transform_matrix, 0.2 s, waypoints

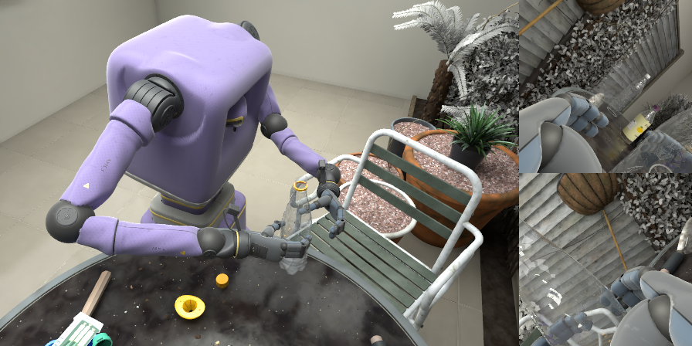R 497 -297 853, 36 91 -23, 93 -37 -1, 65, tips 17 1 106, 26 81 107, 7 81 107. L 536 -208 826, -37 -92 -7, -93 38 0, 83, tips 17 11 104, 26 -92 107, 7 -92 107. Camera 651 -874 1515, -30 72 -63, 92 40 2
right matrix: 0.089 0.930 0.356 0.497 0.209 -0.366 0.907 -0.297 0.974 -0.006 -0.227 0.853; gripper: 0.065; thumb: 0.017 0.001 0.106; index: 0.026 0.081 0.107; middle: 0.007 0.081 0.107
left matrix: -0.027 -0.927 -0.375 0.536 -0.060 0.376 -0.925 -0.208 0.998 -0.002 -0.065 0.826; gripper: 0.083; thumb: 0.017 0.011 0.104; index: 0.026 -0.092 0.107; middle: 0.007 -0.092 0.107

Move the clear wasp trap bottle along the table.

right matrix: 0.089 0.930 0.356 0.498 0.210 -0.367 0.906 -0.297 0.974 -0.006 -0.228 0.848; gripper: 0.050; thumb: 0.018 0.016 0.106; index: 0.026 0.069 0.106; middle: 0.007 0.075 0.106
left matrix: -0.027 -0.927 -0.375 0.535 -0.060 0.376 -0.925 -0.209 0.998 -0.003 -0.065 0.827
